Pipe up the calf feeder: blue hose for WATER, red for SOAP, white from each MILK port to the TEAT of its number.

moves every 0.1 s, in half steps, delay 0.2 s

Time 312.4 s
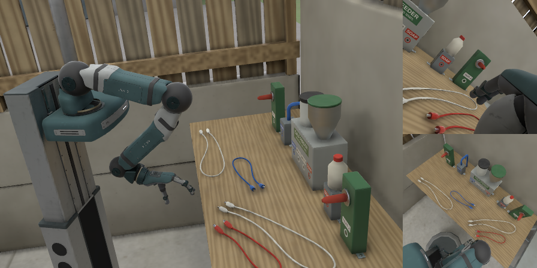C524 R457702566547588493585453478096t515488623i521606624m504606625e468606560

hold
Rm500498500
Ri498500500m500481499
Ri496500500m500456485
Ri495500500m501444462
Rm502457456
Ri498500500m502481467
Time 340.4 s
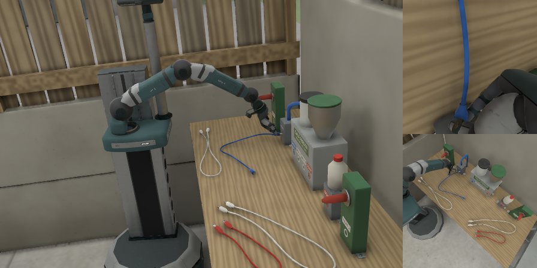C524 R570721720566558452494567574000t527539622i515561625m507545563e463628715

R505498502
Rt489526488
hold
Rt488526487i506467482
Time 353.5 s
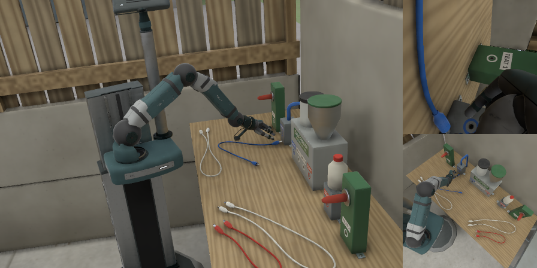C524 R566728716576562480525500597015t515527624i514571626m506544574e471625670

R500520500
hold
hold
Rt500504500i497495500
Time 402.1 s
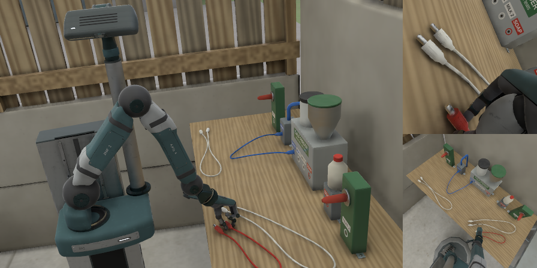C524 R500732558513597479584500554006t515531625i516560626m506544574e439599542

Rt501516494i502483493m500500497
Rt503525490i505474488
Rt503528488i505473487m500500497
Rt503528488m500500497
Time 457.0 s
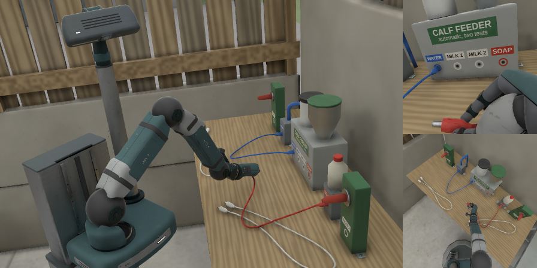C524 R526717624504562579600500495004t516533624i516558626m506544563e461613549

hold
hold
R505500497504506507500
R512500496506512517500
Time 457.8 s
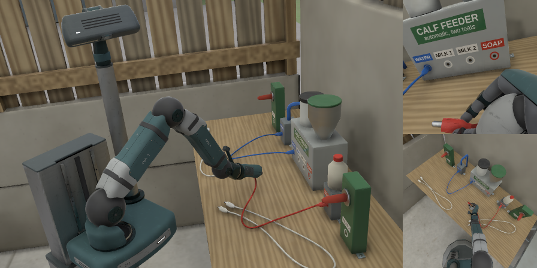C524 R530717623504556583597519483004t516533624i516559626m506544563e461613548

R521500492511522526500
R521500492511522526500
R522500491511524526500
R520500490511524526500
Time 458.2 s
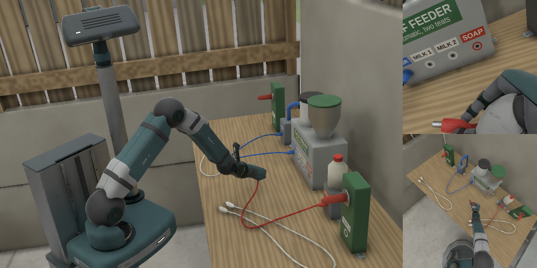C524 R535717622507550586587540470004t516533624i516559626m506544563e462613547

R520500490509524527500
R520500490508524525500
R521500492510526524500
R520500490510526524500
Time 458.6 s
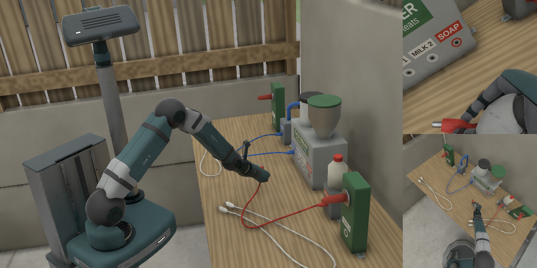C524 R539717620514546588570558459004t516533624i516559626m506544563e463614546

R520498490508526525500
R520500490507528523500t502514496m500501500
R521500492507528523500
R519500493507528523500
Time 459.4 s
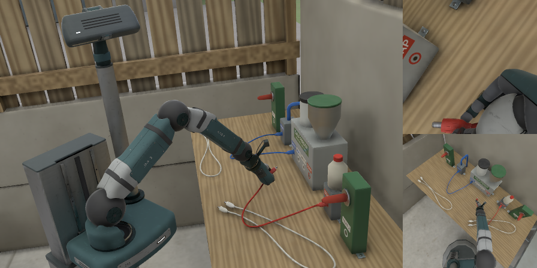C524 R548717617533544584528580447004t516533624i516559626m506545563e466616546

R521498492505530520500
R520500490505530520500
R522500491503530521500
R526502494503530519500
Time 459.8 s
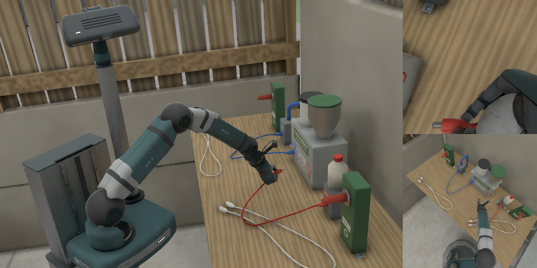C524 R553717614546547575500585447004t516533624i516559626m506545563e468619546

R536510496503526514500
R543516497503522510500
R545522500501516506500
R542522504
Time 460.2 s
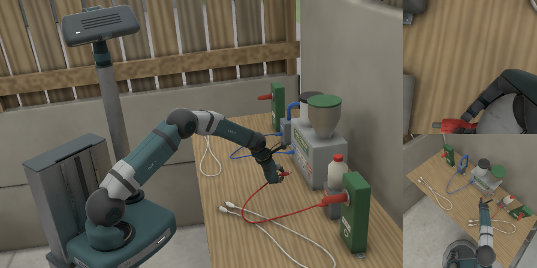C524 R560719613553551568482585450004t516533624i516559626m506545563e472626548

R528514502
hold
hold
hold
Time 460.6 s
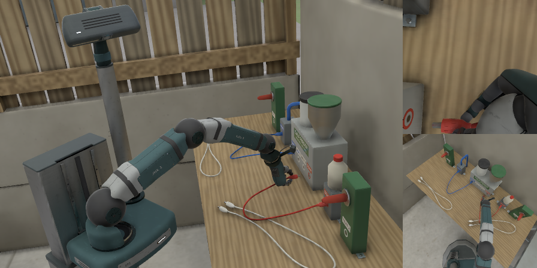C524 R566722614555552566480585450004t516533624i516559626m506545563e475633549

hold
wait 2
R500498500
hold
hold
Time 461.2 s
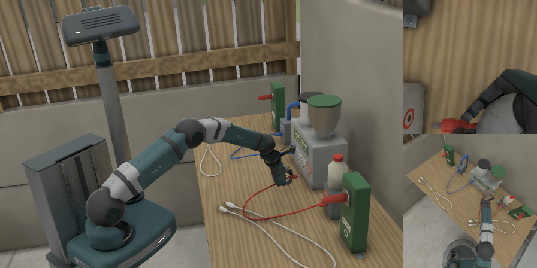C524 R566722614555551566480585451004t516533624i516559626m506545563e475633549

hold
R512504501505508497500t502516495i503483494
R523510502510514497500i503483493
R530510501506510499500
R530504503502504499500
R519500502
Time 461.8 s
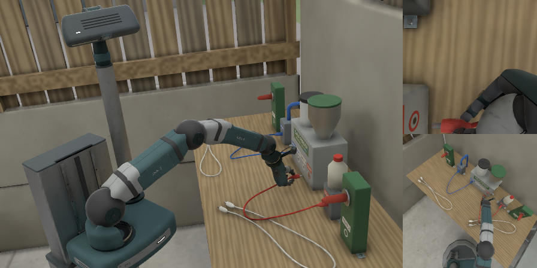C524 R570723614560548564478587455004t516532624i517558626m506545563e477637549

hold
hold
hold
R504500500498498501500
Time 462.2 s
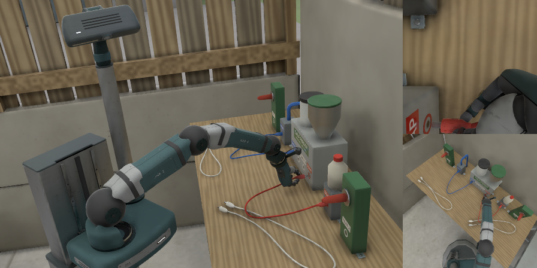C524 R573723614560548564478587456004t516533624i517558626m506545563e478640549

R509500500496498502500
R511500499
R509500500
R509498500
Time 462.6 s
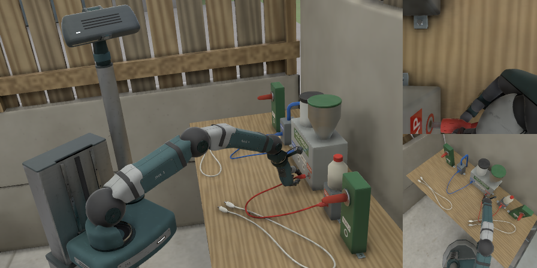C524 R574724614559549564478586454004t516533624i517558626m506545563e479642549

R508498498
R506500499
Rt503520493i502480492
R503500501500500500500t504523491i503476490
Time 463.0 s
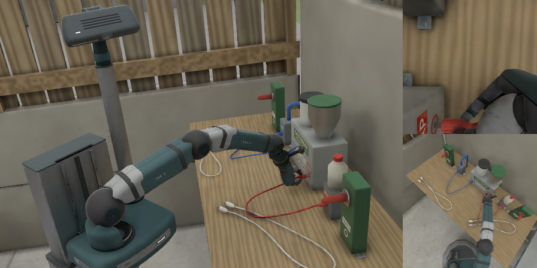C524 R575723615559550564478586454004t516533624i517558626m506545563e479644549

Rt505527489i505474488
Rt505531486i506469484
R504498500t505533484i506465481
R507498501
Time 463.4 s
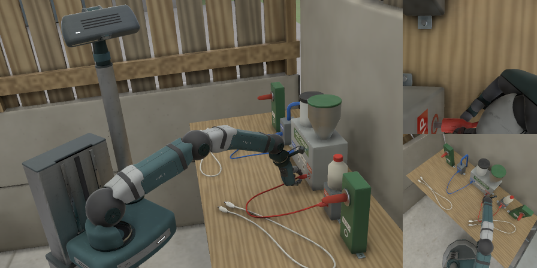C524 R576723615559550564478586454003t516534624i516559626m506545563e479644549

R509498500
R511498499t506532485i507466482
R512496501
R512496501
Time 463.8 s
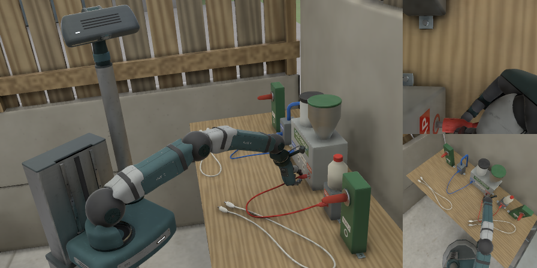C524 R576723615559550564478586453003t515534624i516559626m506545563e480645549

hold
hold
R509498500t507538479i509460475
Rt507539478i510458474
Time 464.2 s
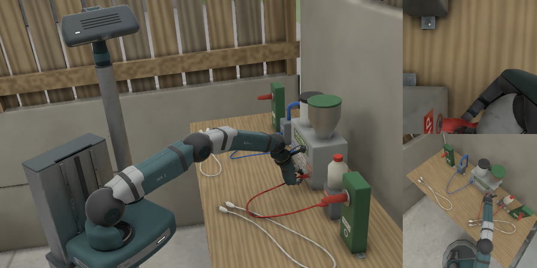C524 R577723615559550564478586453003t515535624i516559626m506545563e480646549

R513496500i510458473
R516496501
R518496500502502499500
R521494501
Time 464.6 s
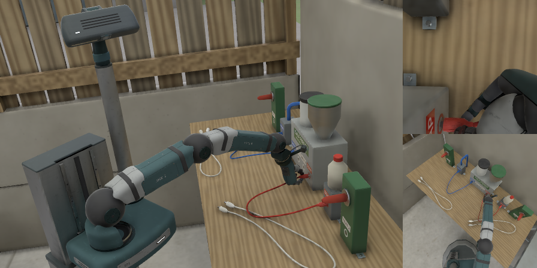C524 R577723615558550564477585453001t515537623i515561626m506545563e480648549

R523492502t506536479
R523492502
R522492500
R516496501t509531483
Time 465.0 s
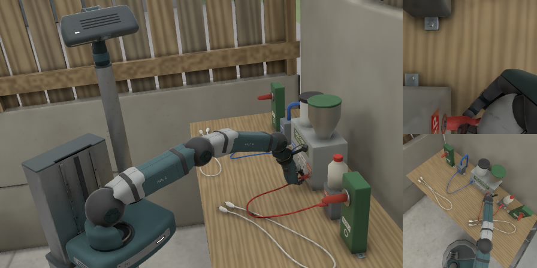C524 R579722615559551563477585453000t511542620i515566627m506545563e481651549

hold
hold
R504498500
R497498499t508523489i508460482
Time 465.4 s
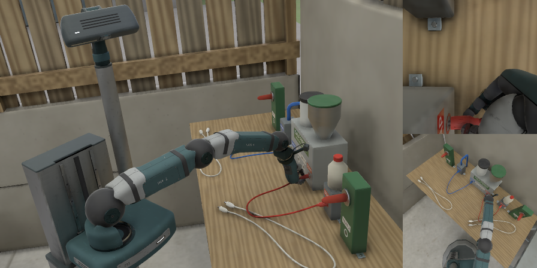C524 R580722615559551563477585453000t510544620i515566627m506545563e481652549

R497498499t502508497i502485497
Rt499500499i500502500
R501498502t499499499i499504500
Rt500496499i500505499
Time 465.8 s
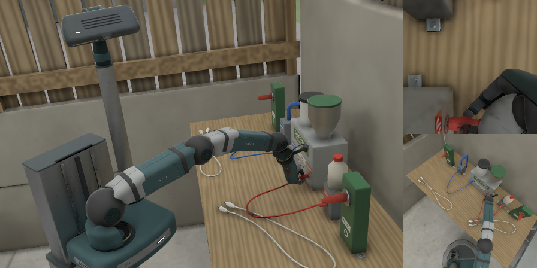C524 R579722615559550563477586454000t510541621i514568627m506545563e481649549

R498500501t502489502i500503498m500498504
Rt504487503i501500498m500499504
Rt504490503i500497499m500498507
Rt503495502i500496500m500499507
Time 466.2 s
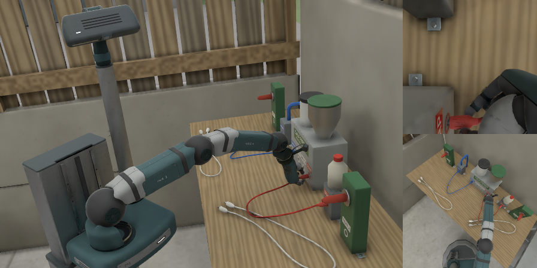C524 R579722615559549563477586454010t511533622i515571625m506544566e481649549

R497502499504500494500t502498501i500496500m500500503
R495504498509502487500i501496500m500500502
R492504497514504482500m500500502
R490506498517504480500i501497500m500500502
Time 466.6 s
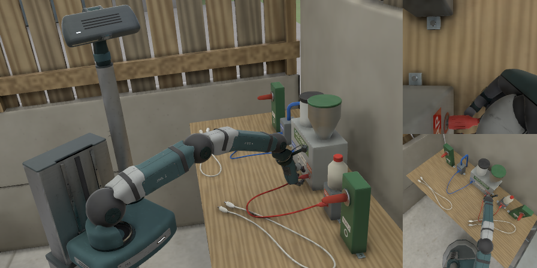C524 R579722615562545565481588457013t514527624i515568626m507543571e480644549

R489506496517504480500m500500502
R489506496515504481500m500501502
R492506497514502484500
R493506499513502485500i499498499m499501502
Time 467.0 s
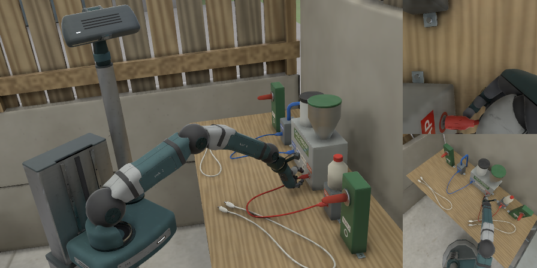C524 R577723615569527567493595469012t515527624i516566626m507543573e478637548

R493504499510502488500i499499499
R495502498507502492500
R497502499504502496500i500501500
hold
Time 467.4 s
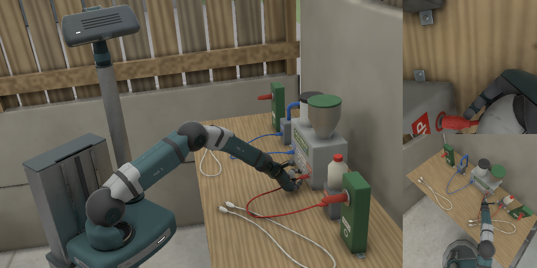C524 R576723614572515568502597477012t515527624i515565625m506544575e477635548

hold
R500500500500500500500
Ri500501500
Rm501500500
hold
R500502500
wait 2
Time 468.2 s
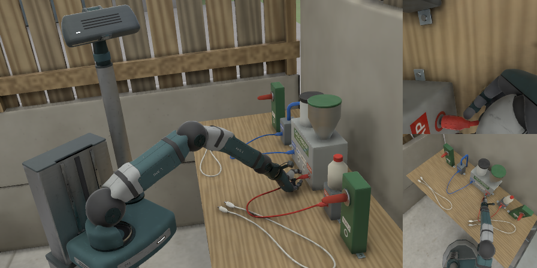C524 R576724614572514568502597477013t515527624i515567625m507544575e477635548

hold
R500502500m499500500
R502504499t501504500i500496500
R502504499
R500502500
Rt500503500i500496500
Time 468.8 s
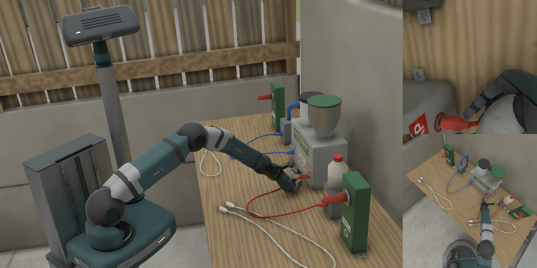C524 R576724615572514568502597477010t515529624i516565625m506543574e477636548

Ri500496500
Rt500503500i500496500
Rt500503500i500501500
hold
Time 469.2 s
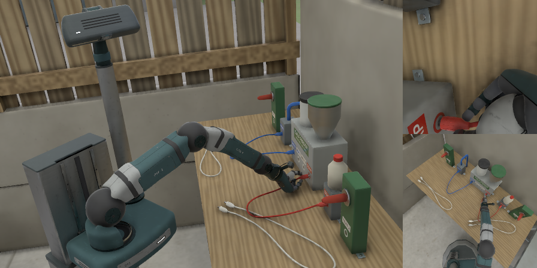C524 R576724615572514568502597477005t515532624i516561625m506543574e477636548

Rt500505499i501492498
Rt502519493i504478492m500500497
Rt502521491i504475490
R503496501m500500497
R506492499t502524490i502474488m500500497
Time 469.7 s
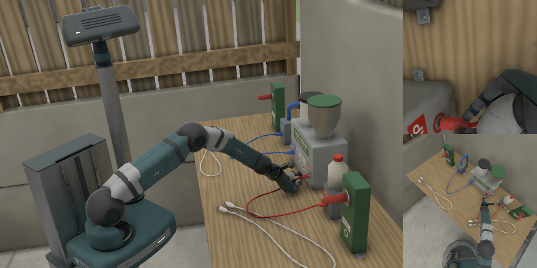C524 R576725615572515568502597477001t515535624i517559625m506543573e477636548

R511490499t503527488i503470485m500500497
R515488499t504530485i504467482m500500497
R520488499t505534482i506464479m501500497
R525488501501502497500m500500497
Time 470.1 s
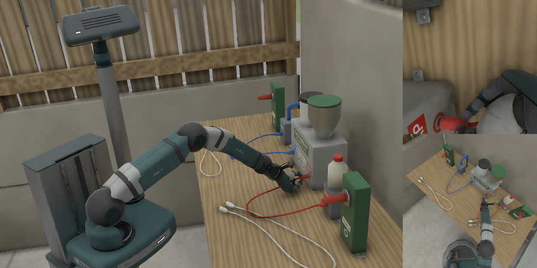C524 R576724615572515568501597477000t514536623i516559625m506543569e477636548

R528486502t505530486i507467483m500500497
R530484503t505525489i506471487
R530484503503502496500t505520492i505476490m500501499
Rt503516494i503479492m500501500
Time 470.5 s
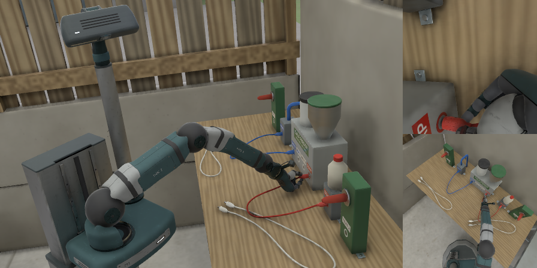C524 R577723615572516568501597476000t514537623i516559625m506543566e478637548

Rt503511497i503484495m500500501
Rt503506499i502489497m500500502
Rt503504499i502491498m500500503
R513494505i502489497m500500504
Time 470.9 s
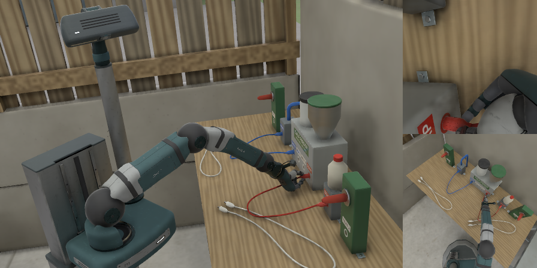C524 R578723614572516567501597477001t512537623i515562626m506544566e478637548

R498500505t502506498i502487496
R489502505501498497500t502507498i502487496
R485506505t501509498i502486496
R482506504500498500500
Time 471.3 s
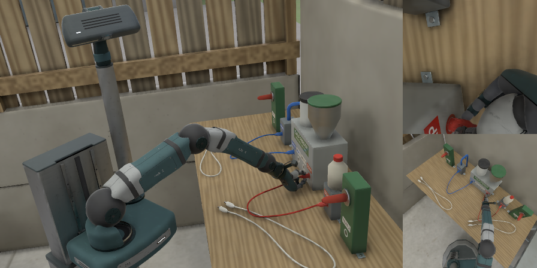C524 R579723614573514567502597477002t516536624i516561626m506544570e478637547

R484506503t499513496i502486496
Rt497515494i501487495m500500499
Rt497517494i502486495
hold
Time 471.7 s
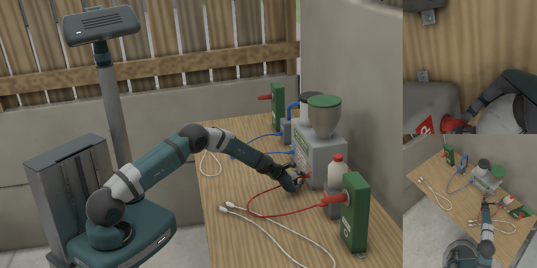C524 R578724614572514568502597478003t518534625i516558626m506544569e478637548

Rt497519493i502484494m500500499
R498498501500500500500 B500500500
Rt496521492i502482493
hold
Rt498522491i504480492m500500499
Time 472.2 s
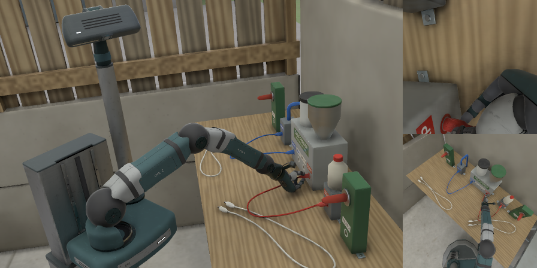C524 R578724614572514568502597478002t517534624i516559626m506544568e478637548

R498500501
Rt498524490i503478490
hold
Rt498525489i502476489m500500499
hold
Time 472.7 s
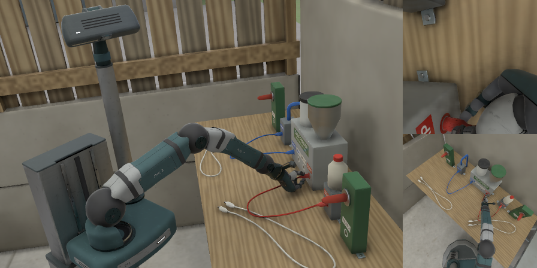C524 R578724614573514567502597478002t517535624i516558625m506544567e478637548

R498500501t499527488i505475488m500500499
Rt499524490i504478490
R493502504t500510497i502490497
R488502504t500499500i499501500
R483502497t499497500i498503500
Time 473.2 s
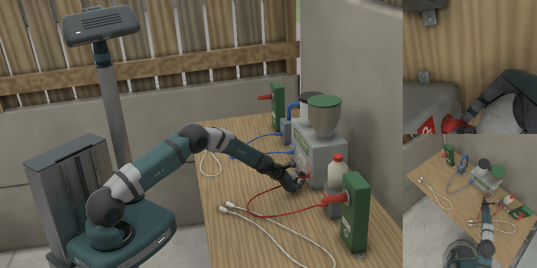C524 R578724614572514568502597478002t518534624i518559626m506544566e478637548

R472500489t498496500i498505500
R467496478t498493500i499508500m500500502
R464492473t498495500i499506500m500498504
R460492468m500498504
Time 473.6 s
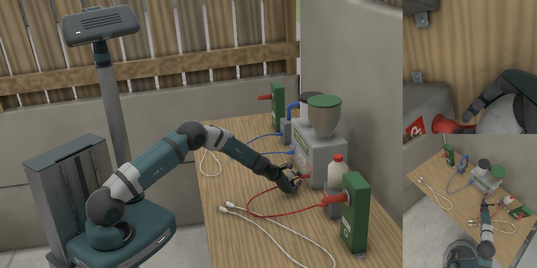C524 R573724612572514568502597478009t517530624i515564626m507544567e476632547

R460494468m500499504
R472496480
R489498492m500500502
Rm500501502
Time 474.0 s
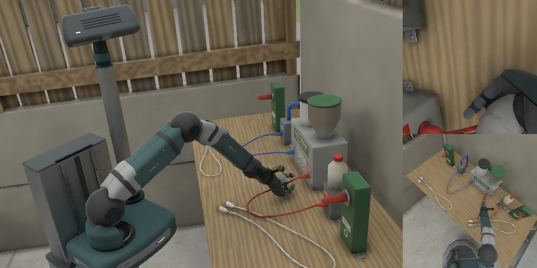C524 R565722606572514568502597478013t515527624i515567626m507542572e473625545

hold
R500498500
R494474501m500501501
R486442498500498500500
R472418498496494497500
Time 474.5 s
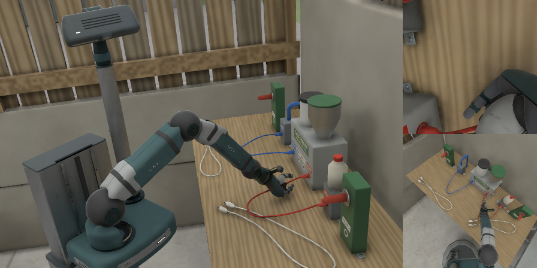C524 R565722606572514568502597478013t515527624i515567626m507543573e472623544

R462410501493488495500
R456432506490482489500
R453464508485476483500
R453488508483472479500
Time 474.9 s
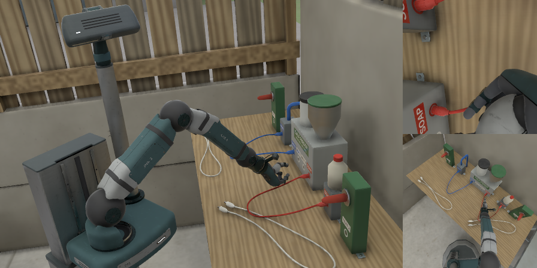C524 R558705606568514572507596475014t515527624i515567626m507544574e464610540

R455498509483472479500
R455502509483472479500
R453504508481472480500
R454502507483474479500
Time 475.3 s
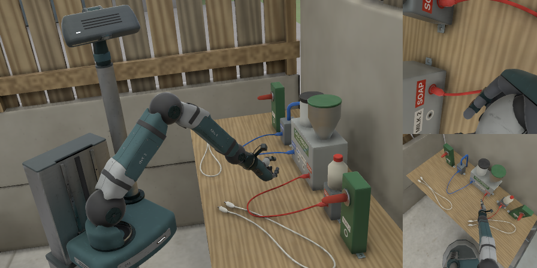C524 R547702608553515584530589465014t515527624i515567626m507544574e460606539

R456500506483474479500
R453502505483474479500
R453502505482474478500
R455502504482474478500
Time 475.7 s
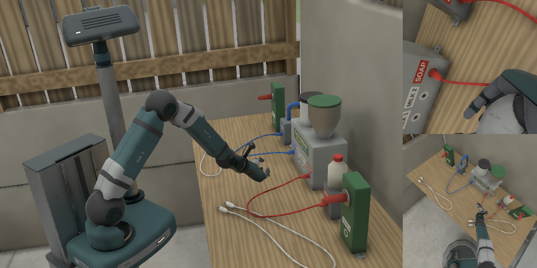C524 R538703609540519590547579462014t515527624i515567626m507544574e457603539

R455502504482474478500
R455500504482474478500
R454500502482476478500
R454502502482476478500
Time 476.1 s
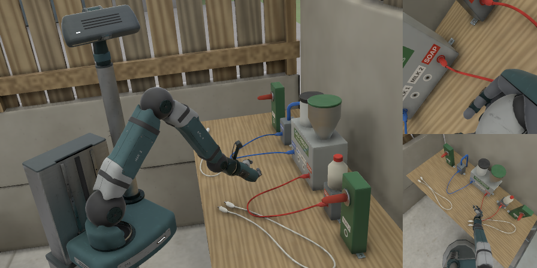C524 R526704610524527593570562464014t515527624i515567626m507544574e454601539

R456500502482476478500
R456500502484476477500
R453500501484476477500
R455502500483476475500
